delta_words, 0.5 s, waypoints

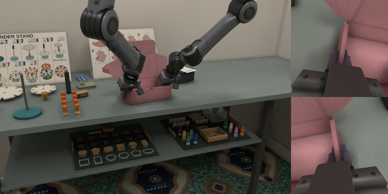R 97 495 1321, -22 84 49, 91 0 41, 13. L -94 491 1235, -23 83 50, 91 -1 42, 14. Base. Camera 522, 0 38 93, 100 -1 0

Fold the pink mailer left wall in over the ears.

R right 1 down 3 near 1 tipaway 0 open 27 L right 2 down 8 near 2 tipnear 1 open 26 B500500500
